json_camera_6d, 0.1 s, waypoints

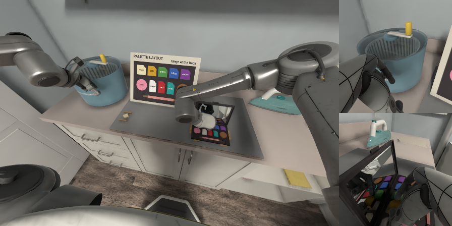R 185 55 611, 9 29 95, 98 15 -14, 10, tips 17 32 123, 18 70 124, 7 48 70, -11 46 62. L -352 -113 556, 36 40 85, 63 57 -53, 24, tips 15 -22 122, 17 -79 124, 7 -47 80, -11 -44 72. Base. Head 11 47. Camera 521, 0 -68 -73
{"right": {"position": [0.185, 0.055, 0.611], "rotation": [0.181, -0.946, 0.270, 0.979, 0.148, -0.138], "gripper": 0.010, "thumb": [0.017, 0.032, 0.123], "index": [0.018, 0.070, 0.124], "middle": [0.007, 0.048, 0.070], "ring": [-0.011, 0.046, 0.062]}, "left": {"position": [-0.352, -0.113, 0.556], "rotation": [0.690, -0.722, 0.050, 0.630, 0.566, -0.531], "gripper": 0.024, "thumb": [0.015, -0.022, 0.122], "index": [0.017, -0.079, 0.124], "middle": [0.007, -0.047, 0.080], "ring": [-0.011, -0.044, 0.072]}, "base": [0.000, 0.000, 0.000], "head": [0.195, 0.817]}

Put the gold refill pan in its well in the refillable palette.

{"right": {"position": [0.190, 0.056, 0.618], "rotation": [0.159, -0.973, 0.169, 0.968, 0.120, -0.218], "gripper": 0.000, "thumb": [0.017, 0.035, 0.122], "index": [0.018, 0.067, 0.123], "middle": [0.007, 0.048, 0.072], "ring": [-0.011, 0.045, 0.064]}, "left": {"position": [-0.352, -0.113, 0.557], "rotation": [0.690, -0.722, 0.050, 0.630, 0.566, -0.532], "gripper": 0.023, "thumb": [0.015, -0.022, 0.122], "index": [0.017, -0.078, 0.124], "middle": [0.007, -0.047, 0.080], "ring": [-0.011, -0.044, 0.071]}, "base": [0.000, 0.000, 0.001], "head": [0.183, 0.814]}
